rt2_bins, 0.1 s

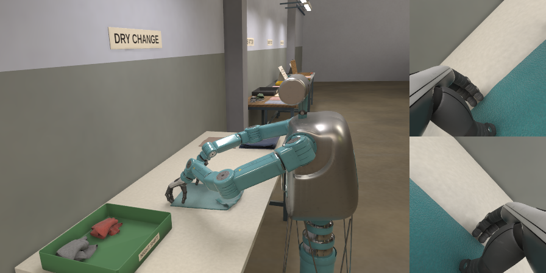R 685 -74 822, 3 0 -100, 100 9 3, 42, tips 15 18 124, 21 75 125, 4 75 125. L 667 147 821, 3 0 -100, -100 -4 -3, 42, tips 15 -18 124, 21 -75 126, 4 -75 126. Base. Camera -5 1443 1539, 35 -90 -26, -93 -35 -5

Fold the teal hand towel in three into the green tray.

0 128 128 127 128 128 128 144 128 128 128 128 128 128 128 128 128 128 128 128 128 128 128 144 128 128 128 128 128 128 128 128 128 128 128 128
